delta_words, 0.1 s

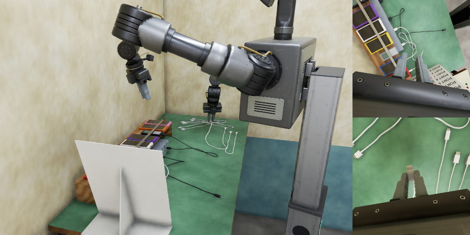R 220 630 1773, -3 95 31, 100 0 8, 15. L -126 310 1167, 26 95 18, 57 0 -82, 20. Base. Camera 732, 0 33 94, 100 0 0

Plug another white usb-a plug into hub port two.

R left 42 up 13 near 51 ccw 9 close 15 L right 0
